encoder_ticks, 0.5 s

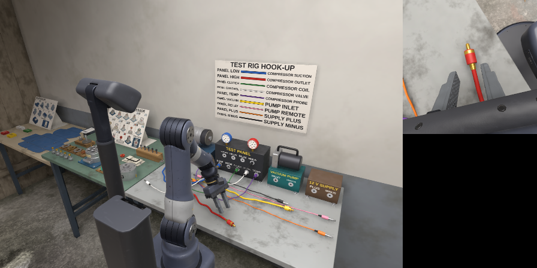R joints -9 11 119 -30 65 130, 309 -63 893, -12 -49 -87, -97 25 -1, 35. Torso joints 410. Base. Camera -466 -441 1643, 77 49 -41, 52 -85 -3
1943,2178,3403,1702,2793,3531,35,410,0,0,2048

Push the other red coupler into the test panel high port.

1985,2229,3438,1667,2709,3562,35,410,0,0,2048
